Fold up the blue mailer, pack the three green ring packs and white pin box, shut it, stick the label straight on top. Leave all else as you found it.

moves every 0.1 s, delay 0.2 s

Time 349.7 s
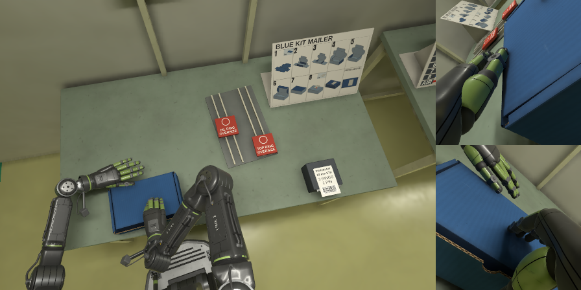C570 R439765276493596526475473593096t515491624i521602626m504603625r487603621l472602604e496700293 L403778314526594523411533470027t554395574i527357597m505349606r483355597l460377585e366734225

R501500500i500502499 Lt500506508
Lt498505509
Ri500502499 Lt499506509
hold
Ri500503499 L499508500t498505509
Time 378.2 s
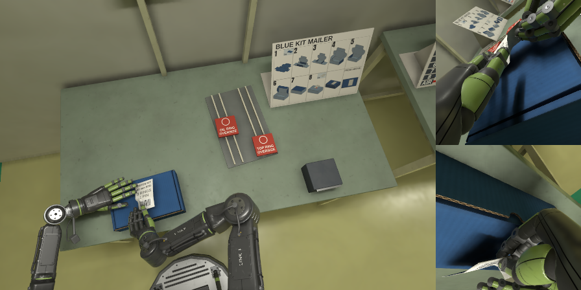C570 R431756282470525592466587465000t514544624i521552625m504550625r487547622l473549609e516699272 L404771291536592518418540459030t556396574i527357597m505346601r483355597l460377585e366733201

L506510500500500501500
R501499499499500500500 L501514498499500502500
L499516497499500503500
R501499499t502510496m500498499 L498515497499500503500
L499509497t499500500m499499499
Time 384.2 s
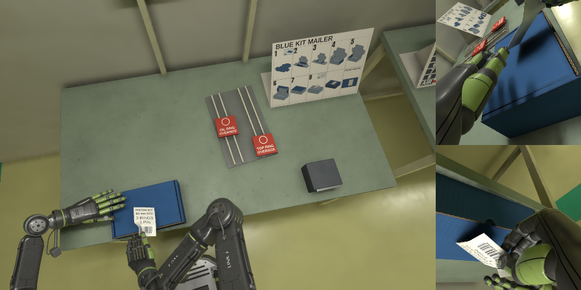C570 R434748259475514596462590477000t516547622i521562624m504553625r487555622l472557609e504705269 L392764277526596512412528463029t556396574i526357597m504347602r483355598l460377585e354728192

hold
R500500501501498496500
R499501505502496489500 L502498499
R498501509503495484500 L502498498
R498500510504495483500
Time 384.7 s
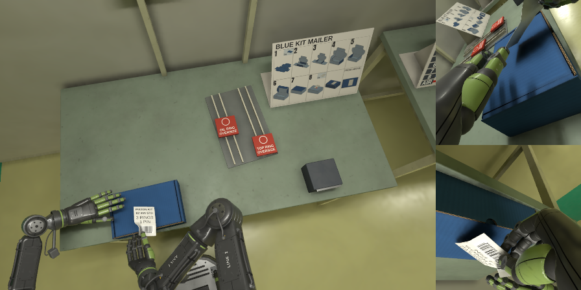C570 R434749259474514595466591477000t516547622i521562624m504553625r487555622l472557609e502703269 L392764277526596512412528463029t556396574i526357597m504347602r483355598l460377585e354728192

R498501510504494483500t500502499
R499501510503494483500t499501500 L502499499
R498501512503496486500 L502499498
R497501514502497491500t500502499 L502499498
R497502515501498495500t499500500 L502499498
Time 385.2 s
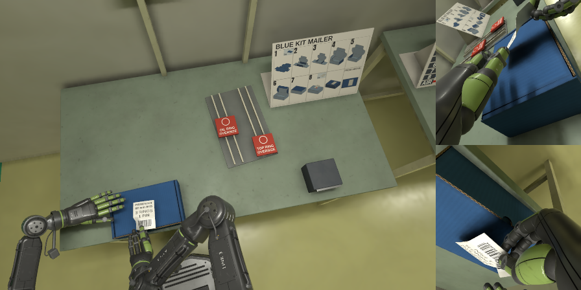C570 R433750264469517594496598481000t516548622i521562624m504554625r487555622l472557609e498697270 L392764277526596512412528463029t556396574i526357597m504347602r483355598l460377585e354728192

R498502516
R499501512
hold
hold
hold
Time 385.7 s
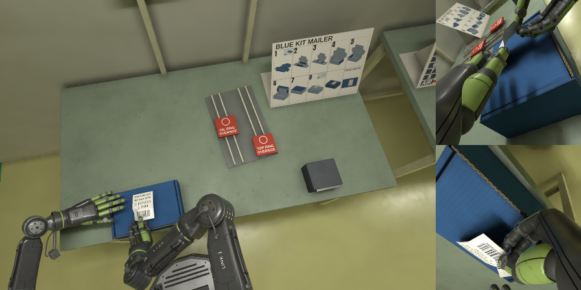C570 R430751273468518593506598483000t516547623i521562624m504554625r487555622l472557609e498694271 L392764277526596512412528463029t556396574i526357597m504347602r483355598l460377585e354728191

hold
R501501499 L508500502500502500500
R502503499 L515502506500505500500
R502504499 L517503508500506500500
R502504499 L516503508500506500500
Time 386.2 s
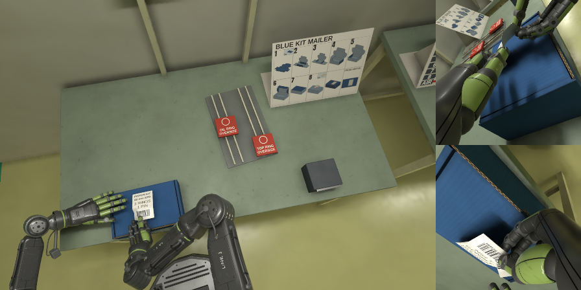C570 R430752272468518593506598483000t516547623i521562624m504554625r487555622l472557609e498695271 L395765278527596511410529466029t556396574i526357597m504347602r483355598l460377585e356728194

R501503498 L517503507500506500500
R501503498 L517503507500506501500
R501504499 L516503507500505501500
R501504499 L515503507500505500500
L512507504
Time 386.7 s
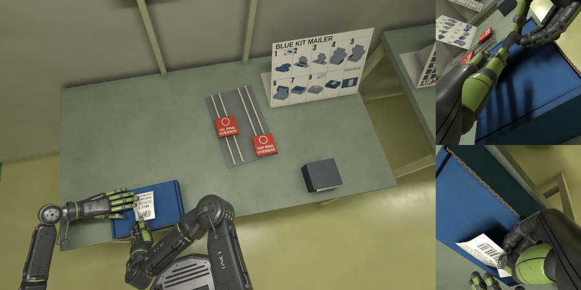C570 R431754272468518593506598483000t516547623i521562624m504554625r487555622l472557609e497696270 L404767282527596507407528476029t556396574i526357597m504347602r483355598l460377585e361729202

L507510501
L504511500
L503510500
L503506500
hold
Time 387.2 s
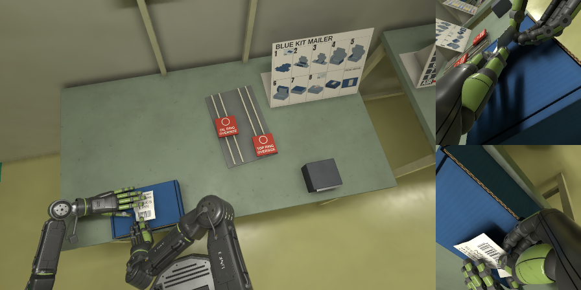C570 R431755272468518593506598483000t516547623i521562624m504553625r487555622l472557609e497697270 L407773284528596506407528478029t556396574i526357597m504347602r483355598l460377585e365730205

hold
hold
L499503498500500502500
L497507498500500503500
L496509498499500504500
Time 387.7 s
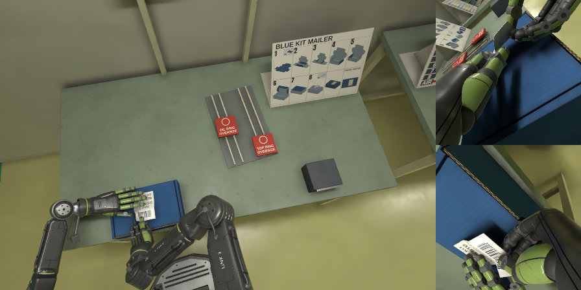C570 R431755272468518593506598483000t516547623i521562624m504554625r487555622l472557609e497697270 L407774284527596506406527478029t556396574i526357596m504347602r483355598l460377585e365730205

L496509498499500504500i501501502
Rt500502499 L496509498499500504500i501501502
Rt500503499 L496511498499500505500r500501501
Rt500505498i500498500m500498499 L497510498i500504505m500503504
Li500504506m500504505r499503504
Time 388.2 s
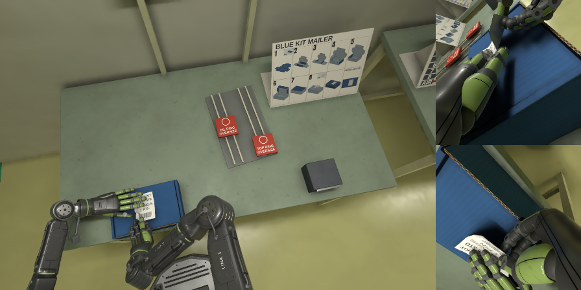C570 R431755272468518593506598483000t516547623i521563624m504554625r487555622l472557609e497697270 L405777283523597506405524478033t556396574i527352592m505342596r483352594l460377585e365730205

Rt499504499 Lm500507509r499504505
Ri499497499 Li500506508m500508510r499505506
Li500507509m500509511
Ri500496499m500498499 Li500507509m499507509r499506507
Rt500503498i500497499 L498508497i500508509m499508510r499507507
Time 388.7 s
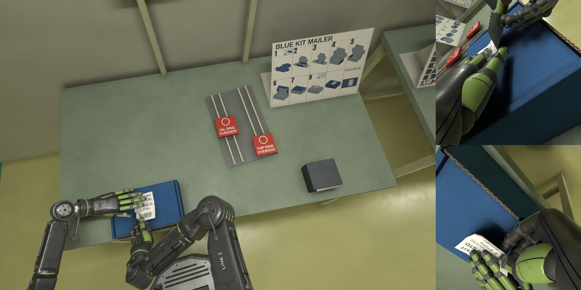C570 R431755272468518593506598483000t516548623i521563625m504554625r487555622l472557609e497697270 L405777284523597507405524479033t556396574i527352592m505342596r483352594l460377585e366730205

Rt500501500i500499500m500499500 Li500508509m499509511r499507508
R501498500t500499500i500501500m500501500r500501500l500501500 Li500508509m499511512r500507508
Rt500497500i500504500m500504500r500504500l500504500 Li500510511m499511512
R501498499t500495500i500505500m500505500r500506500l500506500 Li500511511m499511512r500507508
R501498499t499479501i500512500m500514500r500511500l499511500
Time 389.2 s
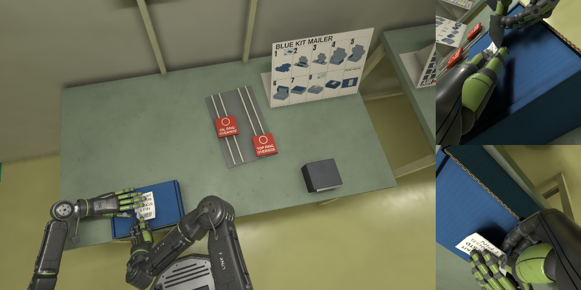C570 R431755272468518593506598483000t517547623i521566625m504556625r487556622l472558609e497696270 L405777284524597507406525479032t556396574i527354594m505344599r482354596l460377585e366730205

R501498498t499482501i500512500m500514500l500510500 Li500510510m499511512r500507507
R502499494t499487501i500510500m500514500r500506500 Li500510510m499511512
R503502490i500506500m500513501l501502500 Li500510510m499512512
R503503488m500512501 Li500510510m499511511
R504503486t500499500i500497499 Li500510510m499512511r501506507
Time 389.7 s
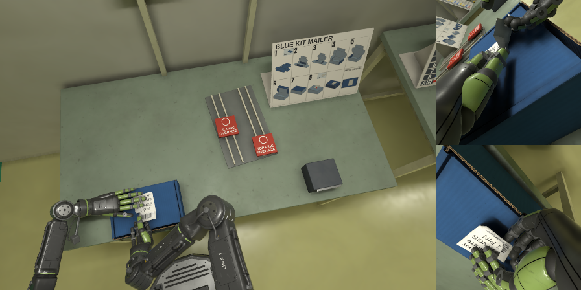C570 R431753271468518593505598483031t515527624i521584625m504564624r487567622l472570609e497696270 L405777284525597508406526479030t556396574i527357597m504345600r482355597l460377585e366730205

R504503483i500494499m500512501 Lm499512512
R504503482i500492500m500511502 Lm498513512r500506506
R504502483i500490499 Lm497513512
R505502482i499489499 Li496509510m496513513r498505505
R504501485i499488498 Lm495512512
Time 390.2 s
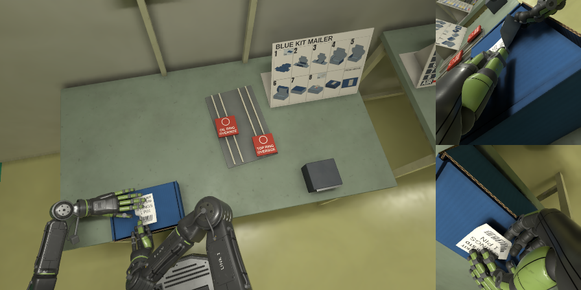C570 R432753267468517593505599484035t515527624i522585626m504569625r487568622l473570609e496698270 L405777283525596508406526481029t556396574i530358597m507346601r485356598l460377585e366730205

R503501488i499487498m499507501 Li495509509m494512512r496505505
Ri500494499m499505501 Li495508508m494513513
Ri500498501m499501501 L497511500496498507500i496508508r498504504
Ri500497501m500499501
Ri500495501m500498500
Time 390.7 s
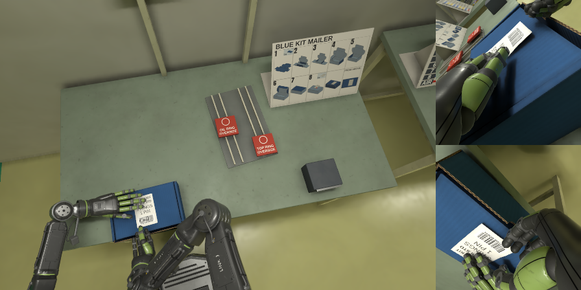C570 R433753262468518593506598483031t515527624i521573624m504574626r487568622l473570609e494699269 L405776283525596508406526481029t556396574i526358598m504346602r482357599l460377585e366730205

Rm500497500 Li498508507r499503504
Rm500497500 Lm497513513r500503503
R501500501i500499500m500496499 L498511498i498507507
Li498507507r500503503
Lm498513513
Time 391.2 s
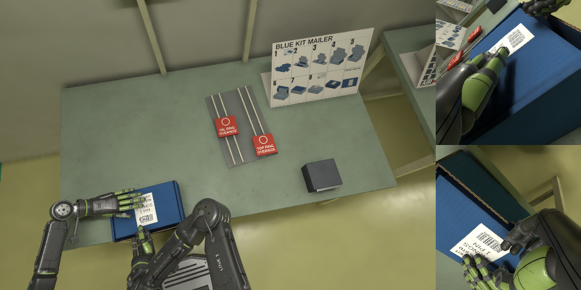C570 R433754263468518593506598483027t515526624i521568625m504570626r487568622l473570609e495699269 L405777283525596507406526480029t556396574i526358598m504346601r481356598l460377585e366730205

Lr501503503
Li499507506m498513513r501503503
Li499506506m498514513r501502503
R502499495t500490500i500510500m500509500r500510500l500510500
R505498486 Li499507507
R506500480 L499510498497499506500i499507507r501502502
R506505480 L499509498m498515514
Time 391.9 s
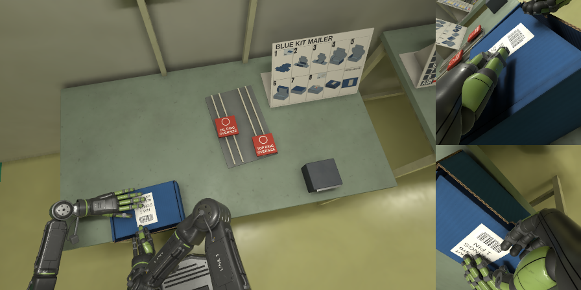C570 R433754262468518593506598483036t515521624i521573626m504573625r487573622l473576610e494700269 L405777283525596507406526480029t556396574i526357597m504346601r482355598l460377585e366730205

R505511484 L500509498
R503517491 L500508498497499506500r501502502
R501520500e498507497
R499518509 L500508499497499505500
R498512513 Li499505506r501501501
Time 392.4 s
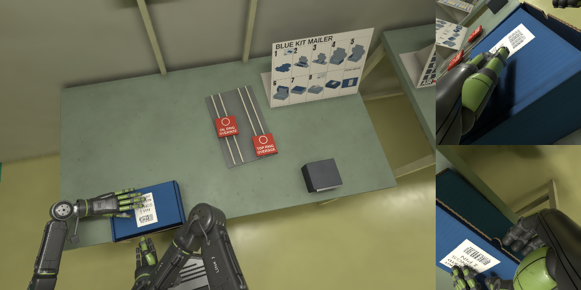C570 R435759254468518593506598483045t515517624i521577625m504577625r487577622l473580610e491705266 L405776283526596507406527480028t556396574i526358598m504347602r482356599l460377585e366730205

R499506512 Li499504505
R499501509 Li499504504m498513512r501500500
R499499509 Li500504504
R498498511 Lm500512512r501500500
R498498512e507500502 Li501503503m501512512
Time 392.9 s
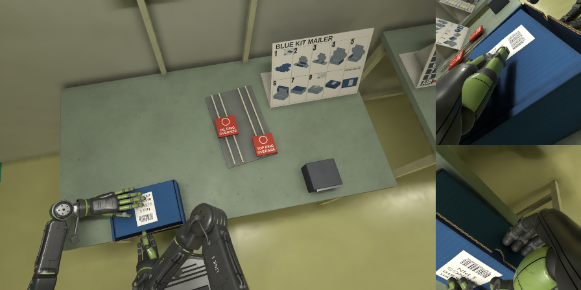C570 R434764259468518593506598483045t515517624i521577625m504577625r487577622l473580610e493705267 L405776284526596507406527479028t556396574i525358599m503348603r483356599l460377585e366730205

R498499513e509504501 Li502503503r501500500
R499499513e509505500 L500508497i502502502
R499499511e507503500 Li503502502m503512512
Lr499500500
R500498507 Li503502502m505512511
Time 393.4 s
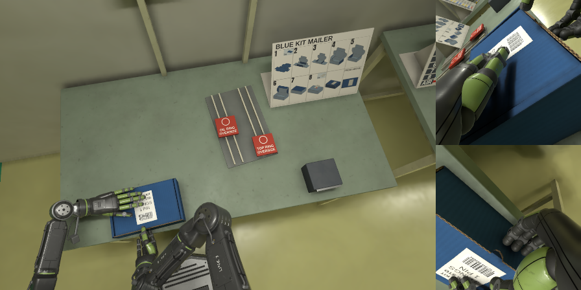C570 R433764263468519593506598482045t515517624i521577625m504577625r487577622l473580610e496706267 L405776284526596507406527478028t556396574i525358598m499347602r483356598l460377585e366730205

Lr499500500
Ri501500501 Lm506512512
Li502502502m507512512
hold
L501504497498502504500i502501502m508513512
L503499499499502502500m509513512
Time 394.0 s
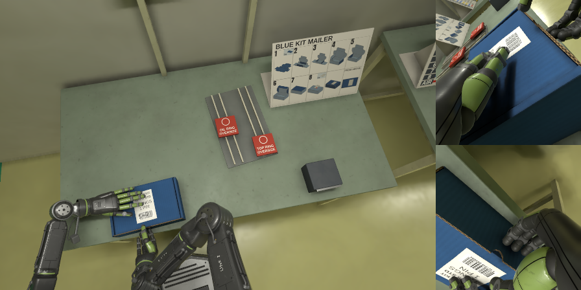C570 R433764263468520593506598481045t515516624i521577625m504577625r487577622l473580610e497706267 L405776284525596507406526477029t556396574i527357597m499346601r482355597l460377585e366730205

R500499505 L504493501499501501500i501501501m509512512
L504489503500501500500i499498498m509510509
R502496494 L506490503500501499500i499498498m507507506
R505491481 L510494504i499497496m503502502
R507488471 L512497504i499498497m497493494
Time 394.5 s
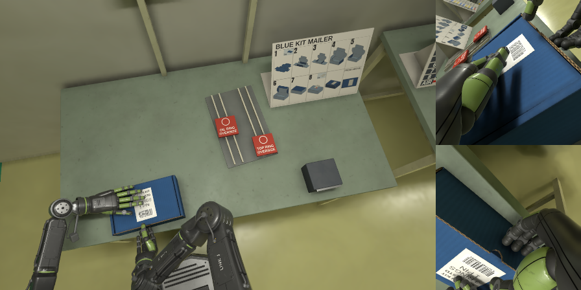C570 R433764264468518593506598483045t515516624i521577626m504577625r487577622l473580610e496706267 L407773286528596507407529477023t556396574i528357598m510358612r482355598l460377585e366729206

R508486469 L513499504m494491492
R507483473 L509502503500500501500i499500500m495491491
R506477479 L503507501500500503500i500501501
R504472484 L498510499500500504500
R503471486500501500500 L496511498499500503500
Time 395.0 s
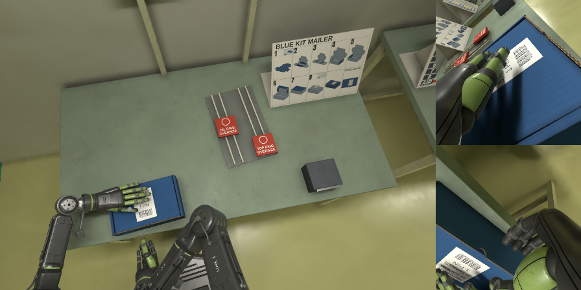C570 R436755250467518593506598483045t515516624i522577626m504577625r487577622l473580610e491708265 L411774288526596506406527478029t556396574i526356596m505348603r482355598l460377585e369729209

R503478489 L498505498
R502489494 L502497499500500500500
L504491499500500499500m499503504
R501499500 L505488500501500498500
L506489493501500498500m500500501
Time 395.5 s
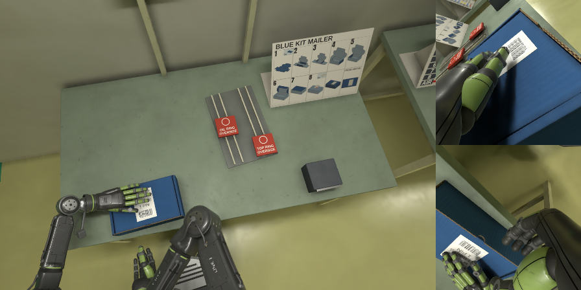C570 R437746246468518593506598483045t515516624i522577626m504577625r487577622l473580610e488706264 L410775287525597506406526478029t556396574i527357597m505347602r482355597l460377585e369730209

L508494480e489506483
L508498471m500500499e486508475
L508500468m500499498
L506502475m500500499
L501507488499500501500
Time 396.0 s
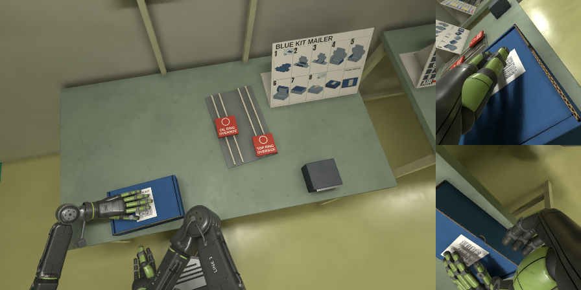C570 R437746246468518593506598483045t515516624i522577626m504577625r487577622l473580610e488706264 L414773279527596507407528478029t556396574i527357597m504347603r482355598l460377585e365732202

L497510497499500503500
L497511499499500504500
hold
L502497499500500500500
L504491500500500498500m500501502
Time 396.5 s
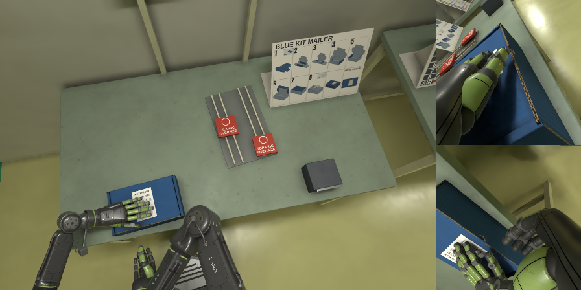C570 R437746246468518593506598483045t515516624i522577626m504577625r487577622l473580610e488706264 L413777274524597506406525477030t556396574i527356596m505345599r482354596l460377585e363734196

L505487501501500497500m500501502
L499489499
L488494495500500499500
L479498494
L475500494
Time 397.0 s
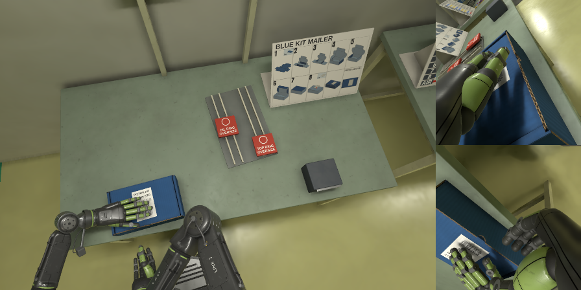C570 R437746246468518593506598483045t515516624i522577626m504577625r487577622l473580610e488706264 L412773274527596507407528478029t556396574i527357597m504346602r482355598l460377585e362733195

L480502494500500501500
L489507496499500502500
L496510498499500503500
L497511499499500504500
hold
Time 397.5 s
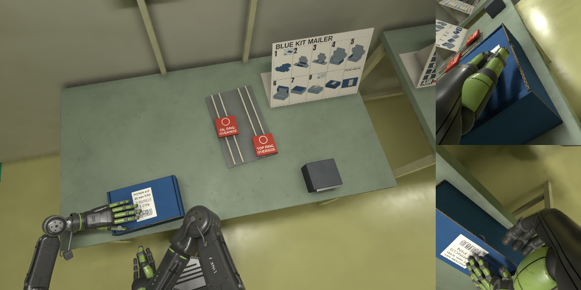C570 R437746246468518593506598483045t515516624i522577626m504577625r487577622l473580610e488706264 L403776271525597506406526477029t556396574i527357597m504347602r482355598l460377585e359732193

L502497499500500500500
L504491500500500498500
L506487501501500498500m500502502
L504488507501500498500
L498494519
